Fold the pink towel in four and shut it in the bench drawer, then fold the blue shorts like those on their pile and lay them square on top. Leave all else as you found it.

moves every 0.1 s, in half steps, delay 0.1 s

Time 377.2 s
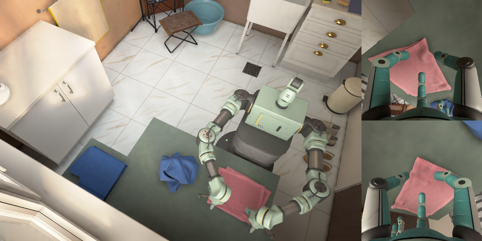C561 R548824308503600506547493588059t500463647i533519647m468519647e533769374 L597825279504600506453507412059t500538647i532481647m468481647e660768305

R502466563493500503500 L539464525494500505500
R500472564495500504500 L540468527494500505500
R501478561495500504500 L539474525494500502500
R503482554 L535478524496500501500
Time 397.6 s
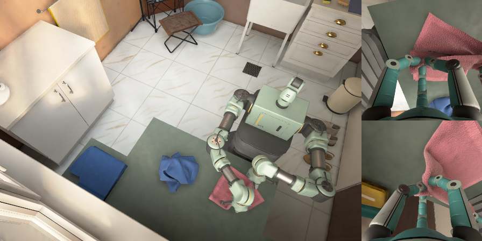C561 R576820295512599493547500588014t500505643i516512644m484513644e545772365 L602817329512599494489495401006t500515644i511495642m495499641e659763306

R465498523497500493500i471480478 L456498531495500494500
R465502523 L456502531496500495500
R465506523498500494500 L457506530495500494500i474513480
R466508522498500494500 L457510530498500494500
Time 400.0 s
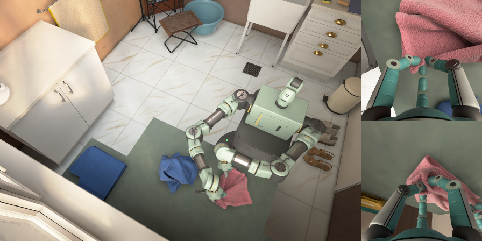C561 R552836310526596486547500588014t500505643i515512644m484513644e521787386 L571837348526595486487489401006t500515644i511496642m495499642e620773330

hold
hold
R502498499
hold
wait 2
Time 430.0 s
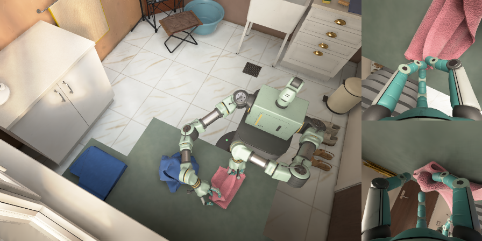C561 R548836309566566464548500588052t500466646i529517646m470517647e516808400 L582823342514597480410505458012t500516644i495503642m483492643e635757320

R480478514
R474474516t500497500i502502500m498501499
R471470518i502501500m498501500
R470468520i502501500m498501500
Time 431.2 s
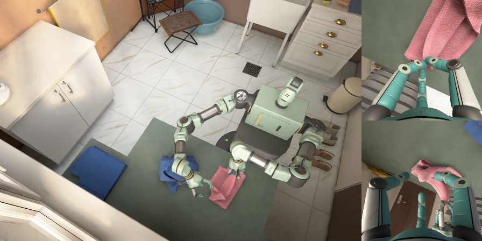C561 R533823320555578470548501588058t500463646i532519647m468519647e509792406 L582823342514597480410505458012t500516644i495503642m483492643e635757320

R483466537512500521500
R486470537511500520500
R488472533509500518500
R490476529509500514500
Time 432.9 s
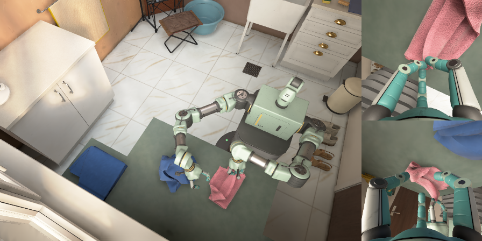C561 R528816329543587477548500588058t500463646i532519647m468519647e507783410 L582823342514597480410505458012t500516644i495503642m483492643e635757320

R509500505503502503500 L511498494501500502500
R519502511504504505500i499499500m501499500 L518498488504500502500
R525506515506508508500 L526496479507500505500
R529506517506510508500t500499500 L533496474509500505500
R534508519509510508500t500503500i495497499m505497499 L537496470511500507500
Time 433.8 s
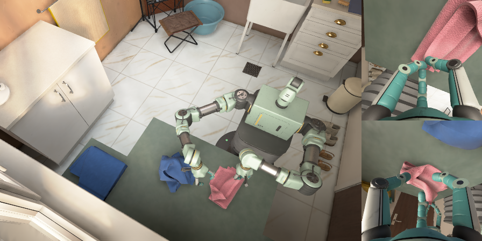C561 R536819333534592480556497583049t500466646i528516646m472516646e506784412 L590823335509599488409503458012t500516644i495503642m483492643e647760312

R545512520512514511500i502501500m498501500 L548498461510500510500
R548514518512516511500 L548498461510500510500
R549514519513516513500t500501500i499499500m501499500 L548498461512502511500
R551516518513516513500 L549502463512500511500e580534471
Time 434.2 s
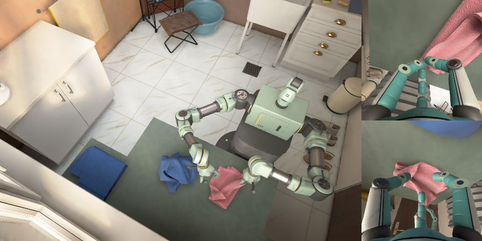C561 R542822336527595484563495578052t500466647i529517646m471517646e507784411 L597823328504600494409501458012t500516644i495503642m483492643e659762306

R552516517513516513500i500500501m499500500 L549508463510500512500
R554516513512518511500t500501500i499500500m501500500 L546514465510500512500
R557516513510518512500t500502500i499499500m501499500 L545518466507500512500
R561516512510518512500 L543520468507500512500
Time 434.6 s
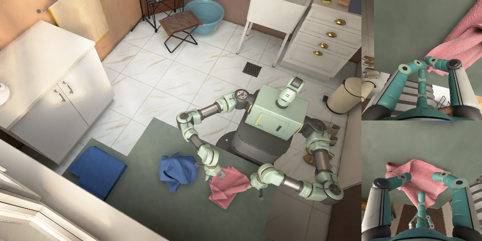C561 R550825339519597489570494571050t500467647i529517647m471517647e508784407 L604825323497600500409497458012t500516644i495503642m483492644e672767302

R561516512510518512500m501500500 L542522469506500511500
R562516509510518512500i499500500m501500500 L540524473508500509500
R558516507510518512500i499500500 L535522477508500509500
R555518507510518512500m501499500 L530520480506500508500
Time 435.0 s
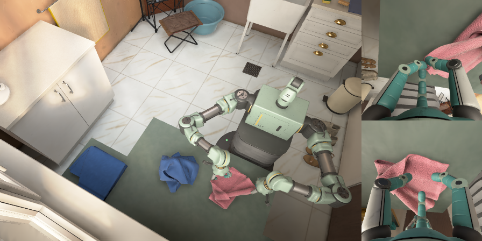C561 R560828340511599493578496563048t500469647i528516647m472516647e511785400 L611828318491600504409494458012t500516644i495503642m483492644e683772300

R551518505507518512500t500502500i499499500 L527518483503500507500
R545520505509518511500t500501500
R538522505509516511500
R531522503508514509500 L503500500501500502500
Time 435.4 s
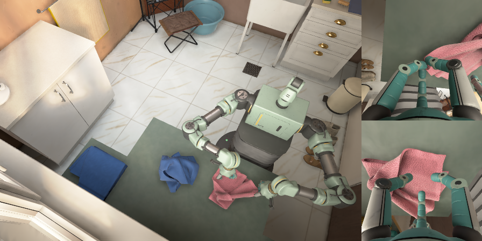C561 R568832341503600497584498554045t500470647i527515647m473515646e517785391 L615832315487599507410491458012t500516644i495503642m483492644e691777300

R524524504506510508500 L500498500
R518526503
R513528503501504502500
R510528502
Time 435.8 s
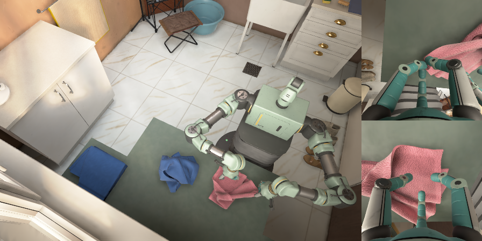C561 R571835341500600500587500550045t500470647i527515647m473515646e519786388 L614832315487599507410491458012t500516644i495503642m483492644e692777300

R507528502
R504522502
R503516500
R501512502
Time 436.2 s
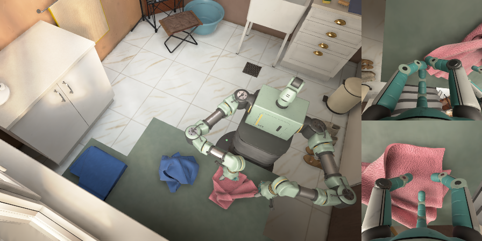C561 R572840341500600500587500549045t500470647i527515647m473515646e520790387 L614832315487599507410491458012t500516644i495503642m483492644e692777300

R501512502
R501510502
R501510502
hold
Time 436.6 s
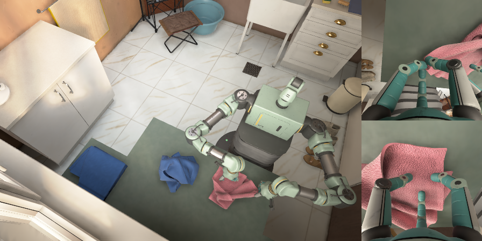C561 R572842341500600500587500549045t500470647i527515647m473515646e520791388 L614832315487599507410491458012t500516644i495503642m483492644e692777300

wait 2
R504500502
R506500501
R510500500
R514500499t500500499
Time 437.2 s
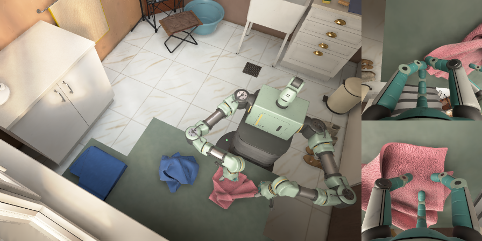C561 R572843341500600500587500549045t500469647i527515647m474515646e520792387 L614832315487599507410491458012t500516644i495503642m483492644e691777300

R517500496m499501501
R519500495i500501500
R521500494m498502501
R522500495t500501500
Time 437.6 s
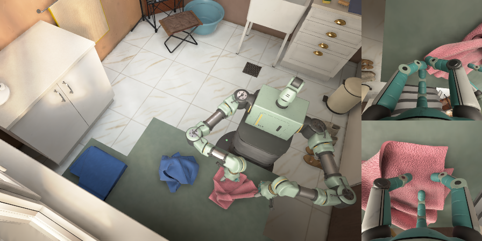C561 R574843340500600500587500549044t500469646i527515647m476514646e522792385 L614832315487599507410491458012t500516644i495503642m483492644e691777300

R523500494m497503501
R525500495
R523500494t500502500i499501500m496503502
R525500495m496503502
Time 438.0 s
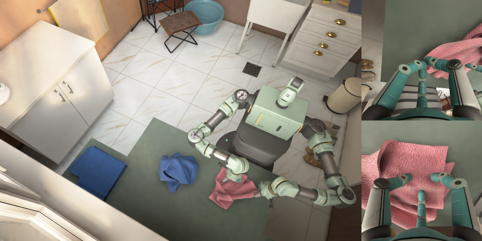C561 R577843339500600500587500549044t500469646i527515647m475514646e524792383 L614832315487599507410491458012t500516644i495503642m483492644e691777300

R522500495
R522500495m496503501
R520500496
R520500496m495504501
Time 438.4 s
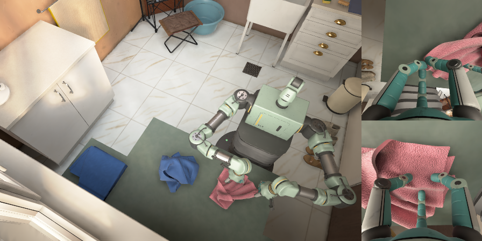C561 R581843338500600500587500549044t500470646i526515647m475515647e526792380 L614832315487599507410491458012t500516644i495503642m483492644e691777300

R517500496
R513500497t500501501
R510500500
hold
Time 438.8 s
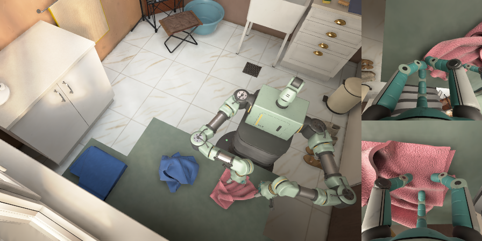C561 R583843337500600500587500549044t500470647i526515647m474515647e527792379 L614832315487599507410491458012t500516644i495503642m483492644e692777300

R506500501
Rt500500499
Ri500501500
hold
Ri501500500
R503494503500498500500
R503484503500496500500 L500496503
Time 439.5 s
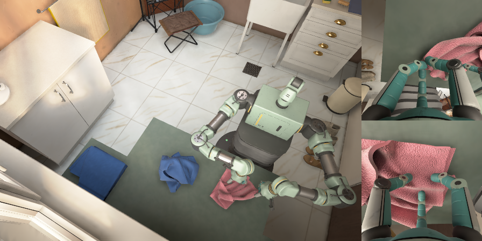C561 R583843337500600500587500549045t500469646i526515647m473515647e528792379 L614832315487599507410491458012t500516644i495503642m483492644e692777300

R504474505500492500500 L497496505
R503466507500490500500 L495494507
R503466510500488500500m500501500 L493494508
R503472513500486500500m502498499 L493494508
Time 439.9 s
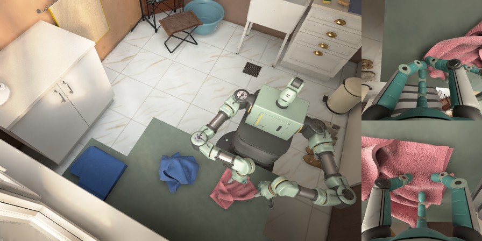C561 R584839338500600500585500552048t500470646i527515647m470518648e528789378 L614831315487599507410491458012t500516644i495503642m483492644e691777300

R505482516500482500500m503497499 L493494508
R509490521500480500500e498500501 L492494506
R511494527500476500500 L491494508
R514496533500474500500 L491494508
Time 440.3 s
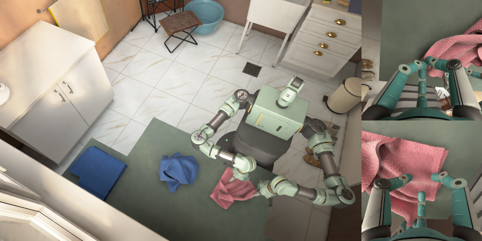C561 R585837340500600500580500560046t500470646i527515647m473516647e527788379 L613831316487599507410491458012t500516644i495503642m483492644e689776300

R516496539500474500500 L490494510
R518496542500474500500 L492494509
R519496546500474500500 L490494510
R519496546500474500500 L492494509
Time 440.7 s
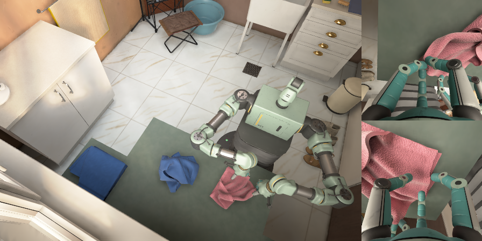C561 R587836345500600500571500570046t500470646i527515647m473515647e527788379 L611830317487599507410491458012t500516644i495503642m483492644e688776300

R521498545500474500500 L490494510
R518498542500474500500 L490494510
R517500537500476500500 L489494509
R515506534500480500500 L489492509
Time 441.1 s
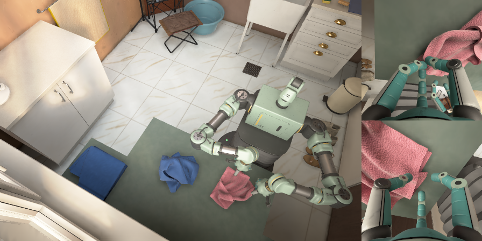C561 R590836352500600500560500580046t500470646i527515647m473515647e527787379 L610830318487599507410491458012t500516644i495503642m483492644e686776300

R514514530500484500500 L491492508
R513522526500486500500 L492492509
R510526522500488500500 L492494509
R508526519500490500500 L492494509
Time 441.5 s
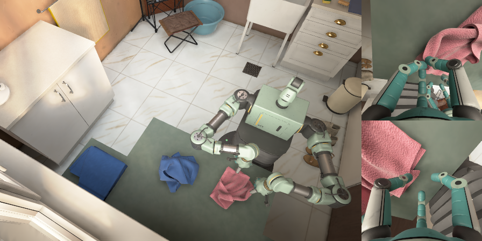C561 R592838357500600499552501586046t500470646i527515647m473515647e527789379 L608829319487599507410491458012t500516644i495503642m483492644e684775300

R507522515 L491494508
R505516509500496500500 L491494508
R502512506 L492494506
R501512504 L493496508
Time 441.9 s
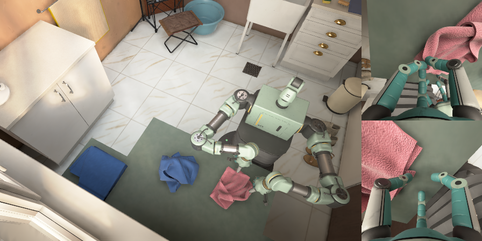C561 R593842359500600499548501588046t500470646i527515647m473515647e527791379 L607828320487599507410491458012t500516644i495503642m483492644e682775300

R500510503 L495496507
R501508502 L495496507
R501506502 L497496505
hold
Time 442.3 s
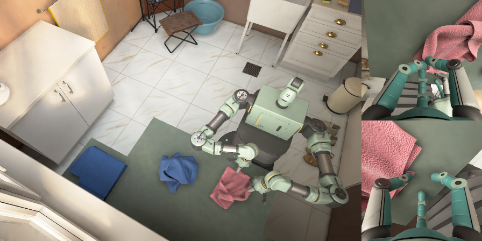C561 R593844359500600499548501588045t500470646i527515647m473515647e527793379 L606828321487599507410491458012t500516644i495503642m483492644e681775300

hold
hold
R498502504t500499501
R495502507
R489502509
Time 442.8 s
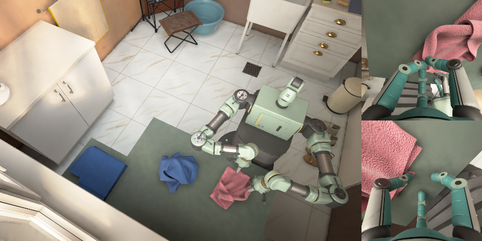C561 R593845359500600499548501588045t500470646i527515647m473515647e527793379 L605828321487599507410491458012t500516644i495503642m483492644e681775300

R486502511
R483502514
R480502516
R477502516
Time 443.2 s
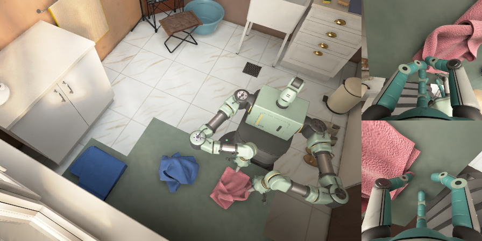C561 R591845360500600499547501588045t500470646i527515647m473515647e525793382 L605828321487599507410491458012t500516644i495503642m483492644e681775300

R477502516
R477502516
R480502516t500498501
R480502516
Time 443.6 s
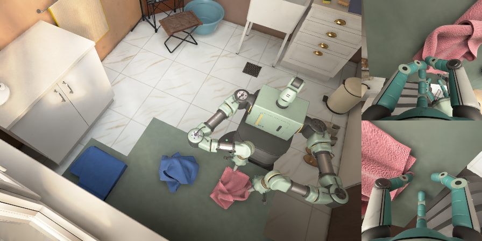C561 R588845362500600499547501588045t500470647i527515647m473515647e522792385 L605828321487599507410491458012t500516644i495503642m483492644e681775300

R481502515
R483502514
R484502513
hold
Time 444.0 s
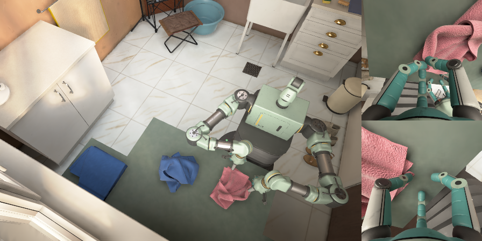C561 R586845363500600498547501588045t500470647i527515647m473515647e521792387 L605828321487599507410491458012t500516644i495503642m483492644e681775300

hold
hold
hold
R497488505
R495474504
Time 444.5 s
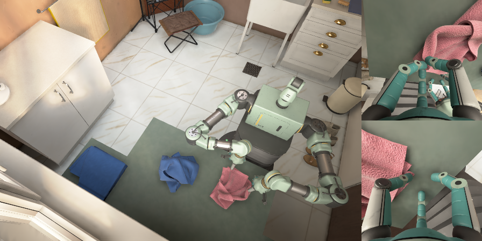C561 R585845364500600499547501588046t500470647i527515647m473515647e520792388 L605828321487599507410491458012t500516644i495503642m483492644e681775300

R496460501
R499452498
R497454497500502497500t500501499
R495456497499504496500t500500499
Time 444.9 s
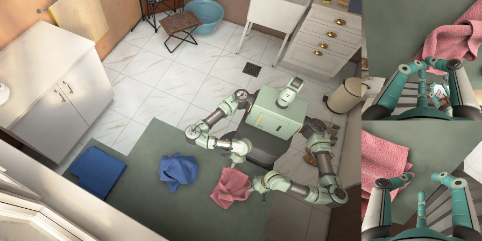C561 R584838364500600499548501588046t500469647i527515647m473515647e520788388 L605828321487599507410491458012t500516644i495503642m483492644e681775300

R482460497498506494500
R469462497497508493500t500499500i501501500m499501500
R452464495495510491500
R438466494497510490500t500499500i501501500
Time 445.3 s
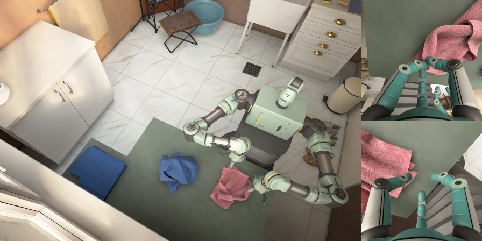C561 R582833363503600498550500586047t500468647i527516647m473516647e517785390 L605828321487599507410491458012t500516644i495503642m483492644e681775300

R424468492496510488500
R416470488496510488500t500498500i501501500m499501500 L500496503
R411472485494512489500 L495496507499500498500
R411474479494512489500t500498500i502501500m498501500 L490494513496500495500
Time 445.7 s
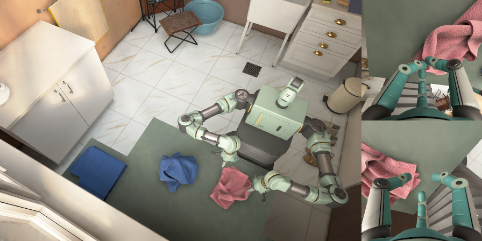C561 R570828361510599496555498583050t500467647i528517647m472517647e510784403 L605828321487599507410491458012t500516644i495503642m483492644e681775300

R416476473494512489500 L484492518495500494500
R427478467496512488500t500499500 L480490524494500492500
R442480457496510488500 L477490526492500491500
R455482451497510490500t500499500i501500500m499500500 L477492529492500491500
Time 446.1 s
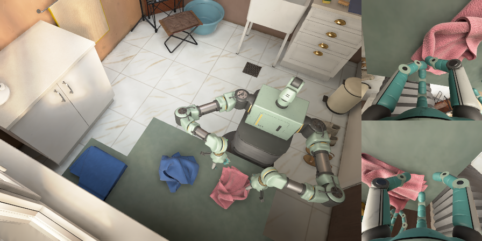C561 R556825357516598492561497580053t500465647i530517647m470517647e505783414 L602827324490599505410493458012t500516644i495503642m483492644e676773301

R464482447495510491500 L476492530491500489500
R469484443497510493500t500499500m499501500 L474494531491500489500
R469484440497510493500 L472494533491500489500
R468484438498510491500t500499500i501501500m499501500 L471496534490500488500
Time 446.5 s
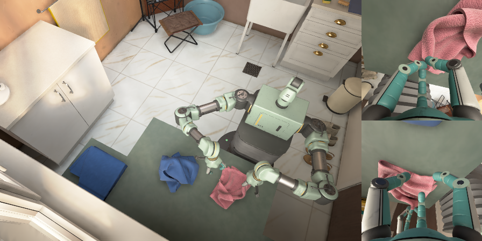C561 R550822348521597489565495576055t500464647i530517647m469518647e505782414 L598826328496600500409497458012t500516644i495503642m483492644e667769303

R468486438498510491500 L469496535490500488500
R468486438497510493500i501501500 L471496537488500489500
R468488438498508494500 L471498537488500489500
R469488440498508494500t500499500m499500500 L470498540488500489500
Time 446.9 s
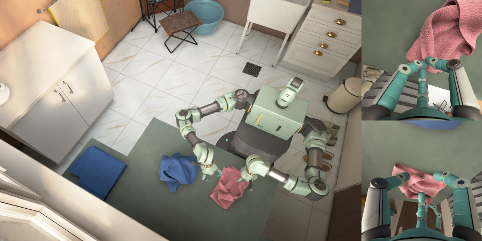C561 R545820338525596487568492573057t500464647i531518647m469518647e507782410 L593826333503600494409501458012t500516644i495503642m483492644e656766307

R471490441498508494500i501500500 L470502540488500489500
R472492443498508494500 L470506540488500492500
R473494447498508494500 L472512538488500492500
R475494450 L472514538488500492500
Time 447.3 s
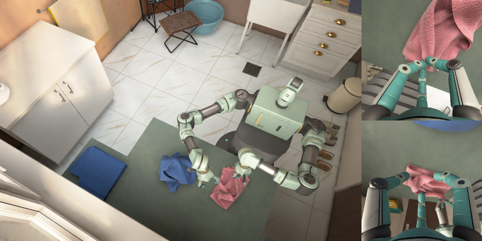C561 R539819328528595485571490570058t500463647i532518647m468518647e509781404 L588827339509599488409503458012t500516644i495503642m483492643e645763312

R478496456499506496500 L473516537488500492500
R481496461 L472516535489500493500
R489496473499504498500 L475518533489500493500
R496496485 L477518532489500493500
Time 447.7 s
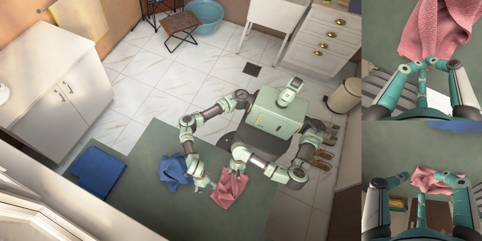C561 R535819321530594484573488568058t500463647i532518647m468518647e512780399 L583830345514597481409505458012t500516644i495503642m483492643e635762318

L480518529491500495500
L480516526492500496500
L480516524493500498500
L484516521495500497500
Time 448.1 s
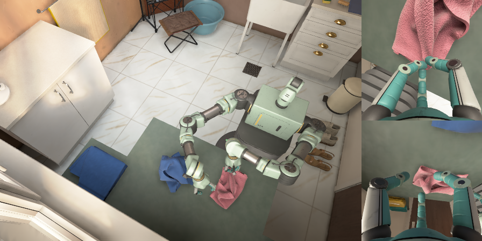C561 R535819320530594484573489567058t500463647i532518647m468518647e513779398 L580833349517596476410506457012t500516644i495503642m483492643e628763324

L487516519
L490514516497500497500
L493510511
hold
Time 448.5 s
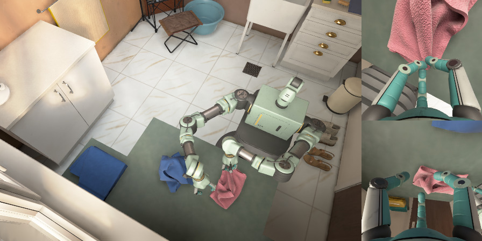C561 R535819319530594484573489567058t500463647i532518647m468518647e513779397 L577836352519595474410507457012t500516644i495503642m483492643e623765329

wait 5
L504496502
hold
hold
hold
L503500500i475515473
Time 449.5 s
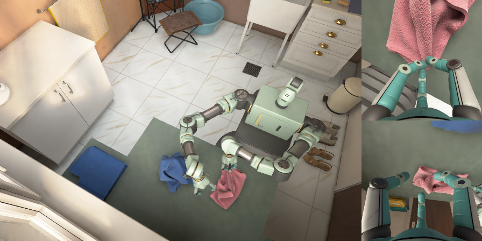C561 R535819319530594484573489567058t500463647i532518647m468518647e513779398 L577836352519595474410507457012t500516644i495503642m483492643e622765329

Lt500483491i485509484m523511487
L503490503t500501499i511494500m505501498
L502474509t500504502i522487504m499498503
L502460512t500514502i532482505m489493503
L504452512t500509503m492497504
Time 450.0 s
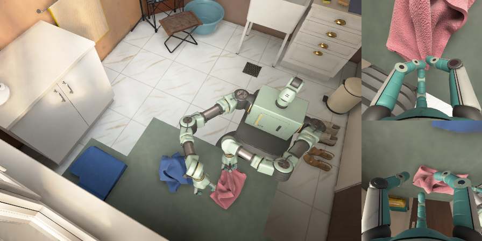C561 R535819319530594484573489567058t500463647i532518647m468518647e513779398 L577835353519595474410507457010t500519644i501499641m485490644e622764329

L506452508t500512501i518490502m489494501
L508456504503498503500t500503500i505497500m497498500e511484494
L515460496505496506500t500505499i504498500m495497499
L526464487510494510500t500503500
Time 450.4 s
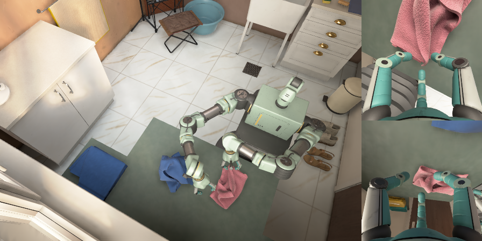C561 R535819320530594484573489567058t500463647i532518647m468518647e513779398 L577828354519595474410506457047t500531647i528484647m474485647e623759330

L541466477512492511500m497498500
L556468470513490513500t500502500i502499500m497499500
L568470463513490513500m498499500
L577474458514490511500t500502500m498499500
